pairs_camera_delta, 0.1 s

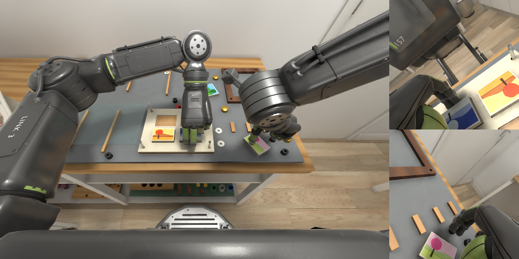R 189 17 417, 1 59 81, 87 -41 29, 53, tips 15 13 124, 24 81 126, 6 81 125, -10 40 66, -22 39 60. L -12 11 445, 0 59 81, 0 -81 59, 41, tips 16 -18 124, 24 -74 125, 6 -74 125, -10 -43 56, -22 -42 51. Base. Head 0 54. Camera 411, 0 -59 -81

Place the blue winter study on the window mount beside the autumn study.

R: position x=+0 y=+0 z=+0 grip=-1 thumb thumb_x=+0 thumb_y=+0 thumb_z=+0 index index_x=+0 index_y=+1 index_z=+0 middle middle_x=+0 middle_y=+0 middle_z=+0 ring ring_x=+0 ring_y=+1 ring_z=+0 little little_x=+0 little_y=+0 little_z=+0 | L: position x=+0 y=+0 z=+0 grip=-15 thumb thumb_x=+1 thumb_y=-12 thumb_z=-2 index index_x=-1 index_y=+6 index_z=-1 middle middle_x=+0 middle_y=+6 middle_z=-1 ring ring_x=+0 ring_y=+0 ring_z=+0 little little_x=+1 little_y=+0 little_z=+0 | head pan=+0.1 tilt=+0.0
